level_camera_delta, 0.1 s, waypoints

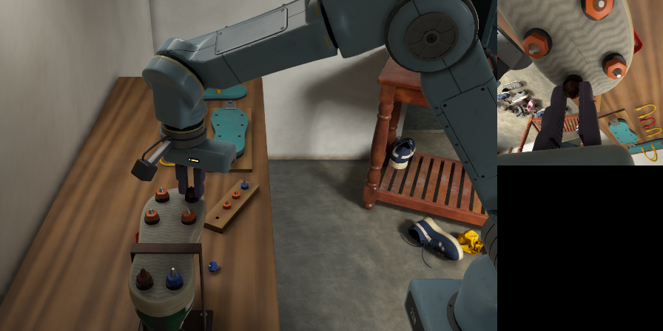R -95 473 652, -1 100 1, -95 -1 31, 15. Camera 681, 0 55 83, 100 -1 0

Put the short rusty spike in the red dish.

R500500498500461499485
